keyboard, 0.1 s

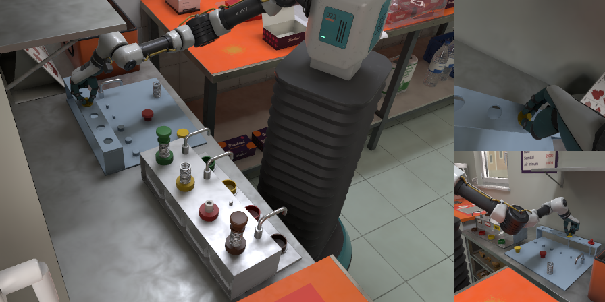R -404 917 1247, 0 100 0, -98 0 -19, 6, tips 15 35 124, 23 55 125, 6 57 125, -10 40 64, -21 39 58. Base. Camera 1834, 5 67 74, 100 -7 0

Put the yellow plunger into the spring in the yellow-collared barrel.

> r2 x6 middle 0 -1 0 ring 0 0 -2 little 1 0 -2
